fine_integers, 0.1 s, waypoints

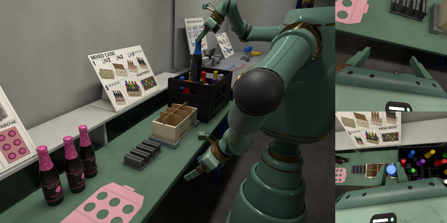R 499 -129 478, 62 11 -78, 18 -98 0, 28. L 280 369 85, 64 0 -77, 0 -100 1, 110. Base. Camera 42 994 610, 45 -79 -41, -87 -50 1
49922,-12861,47771,-28991,-2626,-10203,2778,27995,36869,8498,29474,85,10748,10985,0,0,0

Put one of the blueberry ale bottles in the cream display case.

49669,-8396,45771,-28734,-3477,-10115,0,28026,36873,8343,29453,88,10808,10985,-13,-1,-9
